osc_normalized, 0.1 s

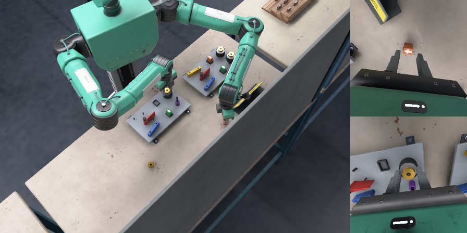R 321 94 946, 1 1 -100, -28 96 0, 37. L 582 263 925, 0 0 -100, 93 -36 0, 38. Camera 1210 -255 2420, -44 19 -88, 48 87 -6

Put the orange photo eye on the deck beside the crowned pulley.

[0.000, 0.000, 0.000, -0.006, -0.001, 0.356, 0.33, 0.000, 0.000, 0.000, 0.000, 0.000, 0.000, 0.30]
